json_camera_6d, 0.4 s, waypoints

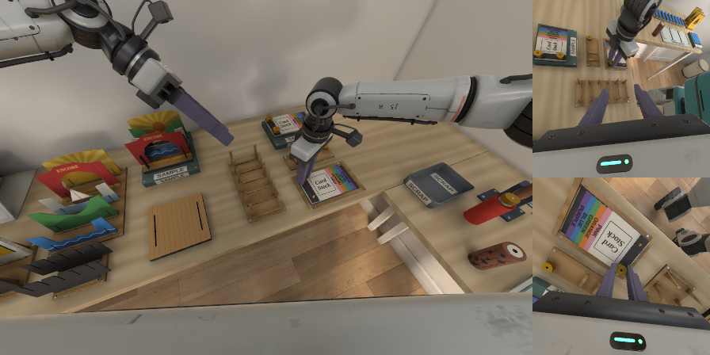R 114 -3 587, 0 59 81, -65 61 -45, 23. L -92 -94 417, 66 53 53, 32 43 -84, 60. Base. Head -2 54. Camera 503, 0 -59 -81
{"right": {"position": [0.114, -0.003, 0.587], "rotation": [0.758, 0.529, -0.381, -0.652, 0.613, -0.447], "gripper": 0.023}, "left": {"position": [-0.092, -0.094, 0.417], "rotation": [0.678, -0.726, -0.115, 0.322, 0.434, -0.842], "gripper": 0.060}, "base": [0.000, 0.000, 0.000], "head": [-0.042, 0.939]}

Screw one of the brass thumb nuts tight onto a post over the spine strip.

{"right": {"position": [0.114, -0.004, 0.587], "rotation": [-0.037, 0.807, -0.589, -0.999, -0.031, 0.021], "gripper": 0.013}, "left": {"position": [-0.092, -0.094, 0.417], "rotation": [0.679, -0.726, -0.114, 0.322, 0.434, -0.842], "gripper": 0.060}, "base": [0.000, 0.000, 0.000], "head": [-0.043, 0.939]}
